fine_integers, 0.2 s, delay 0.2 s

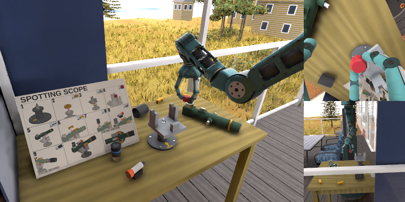R 556 0 209, -6 4 -100, -37 93 6, 76, tips 0 -86 148, 24 14 154, -22 13 153. Base. Camera -20 572 589, 74 -49 -46, -54 -84 4
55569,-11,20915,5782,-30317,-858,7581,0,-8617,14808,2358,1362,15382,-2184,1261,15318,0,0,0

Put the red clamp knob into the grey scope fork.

58480,5782,25219,3978,-30915,-73,6041,0,-8618,14811,1781,1075,15187,-1644,996,15121,15,0,4
